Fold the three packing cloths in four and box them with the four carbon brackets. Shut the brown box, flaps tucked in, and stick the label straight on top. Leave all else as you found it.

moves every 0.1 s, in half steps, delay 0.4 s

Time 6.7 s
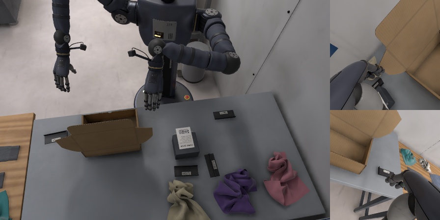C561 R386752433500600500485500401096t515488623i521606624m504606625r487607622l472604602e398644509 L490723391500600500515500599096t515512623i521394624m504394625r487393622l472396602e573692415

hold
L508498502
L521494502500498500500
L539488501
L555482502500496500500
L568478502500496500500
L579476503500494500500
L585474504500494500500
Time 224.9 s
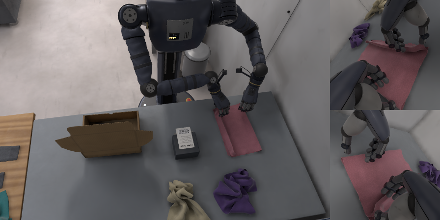C561 R585787414500600499570500429036t515522624i521572625m504572625r487573622l472575610e488738414 L617787421499600500535501594036t515479624i521428625m504428625r487427622l472426609e631741521

R498522499 L496522500
R498522499e495518515 L496522500
R498522499e495524520 L497520501
R499520502e496522518 L497518501
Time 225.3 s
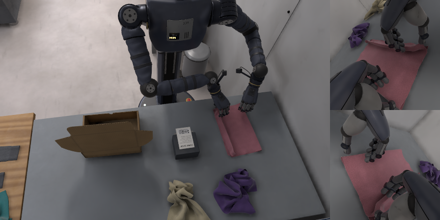C561 R585787414500600499571499429036t515522624i521572625m504572625r487573622l472575610e488738414 L617788421499600500536500593036t515479624i521428625m504428625r487427622l472426609e631741521

R499512502e497512512 L497512501
hold
hold
hold
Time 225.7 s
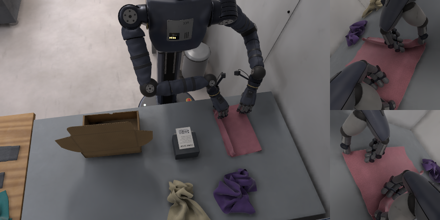C561 R585793414500600500571500429036t515522624i521572625m504572625r487573622l472575610e487742417 L616793421500600500535500593036t515479624i521428625m504428625r487427622l472426609e629742521

hold
R500500500 L500500500
R500502500 L500502500
R500504500 L500504500
R500506500 L500504500
R500506500 L500504500
R500506500 L500504500
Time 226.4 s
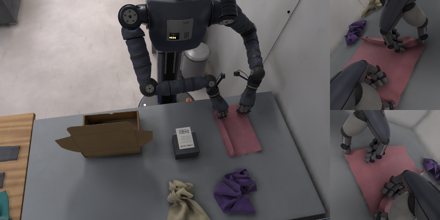C561 R585794414500600499571500429036t515522624i521572625m504572625r487573622l472575610e487743418 L616794421500600500536500593036t515479624i521428625m504428625r487427622l472426609e629743521

hold
hold
R500506500 L501504498m499500500
Rt500500501
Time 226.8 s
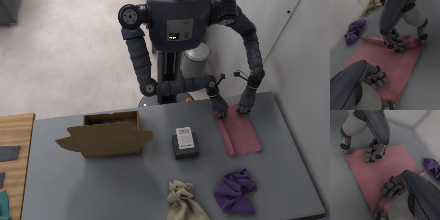C561 R585795414500600499571499429035t515522624i521572625m504572625r487573622l472575610e487743418 L616795421500600500536500593036t515479624i521428625m504428625r487427622l472426609e629743521

Rm501500501 L500504500i500501501
Lm500500501
R498508499
Lt501499500
Rm500501501
Li500499500m500499500
Rt500499500
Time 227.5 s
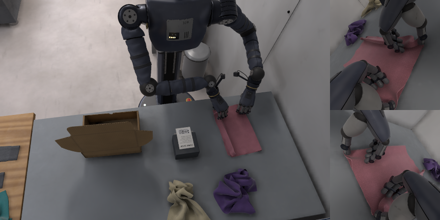C561 R585795414500600499571499429035t515522625i521572625m505572625r487573622l472575610e487743419 L616795421500600500536500593036t515479624i521429626m504429625r487427622l472426609e629743521

Rt500506500i500495500m500495500r500495500l500496500 L502506501501502498500t500495500i500506500m500505500r500506500l500505500
hold
R498506499502500501500t500506500i500495500m500495500r500495500l500495500 Li500506500m500505500r500506500l500505500
Rt500506500i500494500m500495500r500495500l500495500 Lt500496500i500507499m500506500r500506500l500505500
Rt500506500i500494500m500495500r500495500l500495500 Lt500496500i500507499m500505500r500506500l500505500
Rt500506499i500494500m500495500r500495500l500494500 Li500507500m500505500r500506500l501505500
Rt500507499i500494500m499495500r500495500l500494500 L502504501t500496500i500506500m500506500r500506500l501505500
R498508499t500507499i500494500m499495500r500495500l501494500 Lt500496500i500506500r500506499l500505500
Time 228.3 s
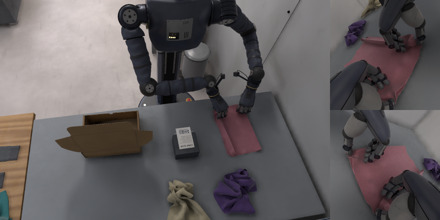C561 R585795414500600500571499429026t515526625i521567626m504568625r487568622l472571610e487743418 L616795421501600499536500593027t515474624i521433626m504433625r487433622l472430609e629743521

Ri500494500m500495500r500495500l501494500 L502506501t500495500i500508499m500506500r500506499l500505500
Rt500505500i500493499m500495500r500495500l500494500 Lt500495500i500508499m500506500r500506500l500505500
R497508501t500505500i500492499m500495500r500495500l500494500 Lt500495500i499508499m500506500r500505500l500505500
Rt500505500i500492499m500494500r500495500l500494500 Lt500494500i499502499m500506499r500505500l500505500
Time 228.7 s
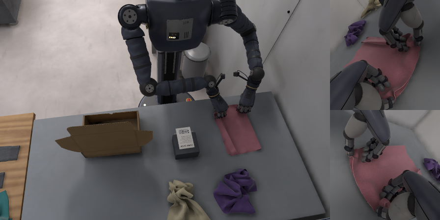C561 R585795414500600500571500429017t515531625i521561626m504564625r487562622l472565610e487743418 L616795421500600499536500593019t515471624i521438626m504438626r487439622l472436609e629743521

Rt500506500i500492499m500494500r500494500l500494500 Lt500494500m500507499r500506500l500505500
Rt499507500i500496499m500494500r500494500l500495499 Lt499493500m500506500l500505500
Rt501514495i499489496m500495498r500495500 Lt499493499l500505500
Rt502527488i498482493m501492496 Lt499492499m500501499
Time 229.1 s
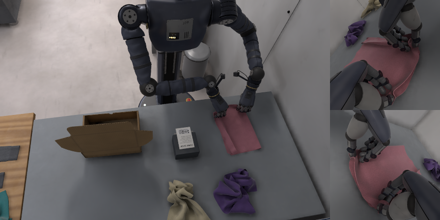C561 R585795414501600500571499429006t515536625i521556626m504558625r487555622l472556610e487743418 L616795420500600499536500593007t515467625i522443627m504446626r487447622l472443609e629743521

R496510498t504538480i497475489m501488494 Lt501484495i500507498m501506497
R496508498 L504506502t502472488i499513495m501509495
Ri493479490 Lt504463481i499518492m502513494
R496508498i496478489 Lm502513493
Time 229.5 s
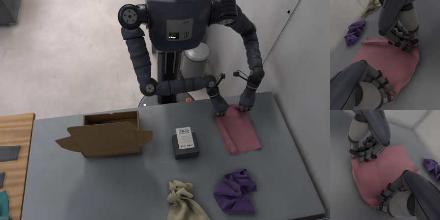C561 R585794414501600499571499429002t515538626i522554627m504556627r487549622l472549609e487743418 L616795421501600499536500593002t516463626i521444625m503450627r487452622l472449609e629743521

Ri497477489 Lt503466482m500514493
Lm496514493
Li495512494
hold
